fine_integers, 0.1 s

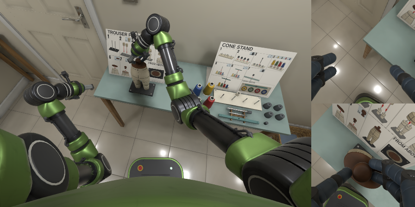R 644 97 1038, 30 20 -93, 57 -82 1, 26, tips 0 -26 145, 12 17 147, -12 18 147. L 472 379 990, 45 21 -87, 42 -91 -1, 82, tips 0 50 145, 12 -49 146, -12 -49 147. Base. Camera 98 2 1595, 46 0 -89, 1 -100 0
64416,9667,103755,-28581,-8970,-5338,2624,0,-2561,14498,1151,1718,14665,-1151,1827,14662,47188,37876,99024,-28591,-6353,-7571,8153,0,4997,14512,1151,-4856,14637,-1151,-4874,14654,0,0,0

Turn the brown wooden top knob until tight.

64350,9746,103856,-28816,-8188,-5267,385,0,-761,13898,1152,918,14265,-1151,827,14262,47145,37882,99037,-28587,-6352,-7572,8174,0,5021,14511,1151,-4872,14637,-1151,-4908,14653,-2,1,-1
